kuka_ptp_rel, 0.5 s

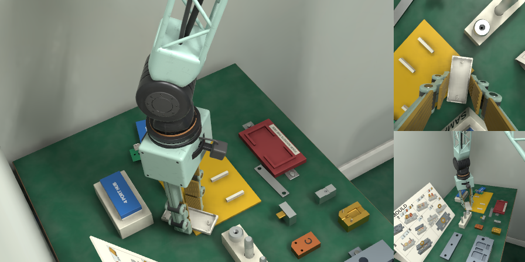R joints 39 47 112 -1 20 15, 583 -450 29, 0 -1 -100, 79 61 -1, 43. Torso joints 155. Camera 836 198 996, -28 -62 -73, -87 49 -8

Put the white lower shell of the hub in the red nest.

PTP_REL {A1 0.39, A2 -3.08, A3 0.40, A4 0.60, A5 2.57, A6 0.47}
GRIP(37.6)
